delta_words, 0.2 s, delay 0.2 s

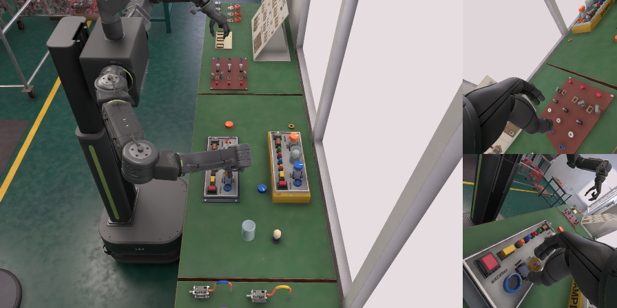R -5 1027 867, 0 100 0, -25 0 97, 31, tips 12 18 105, 20 61 105, 5 61 105, -9 35 54, -18 34 49. L -48 900 1543, 0 100 0, -96 0 26, 36, tips 13 -15 105, 20 -64 106, 6 -64 105, -9 -34 55, -18 -33 50. Base. Camera 1090, 0 74 68, 100 -1 0

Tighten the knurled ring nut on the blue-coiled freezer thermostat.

R left 1 ccw 2t500500500i500500500m500501500r500498501l500500501 L left 1 tipaway 0 open 1t499501500r500500500l500500500 B500500500
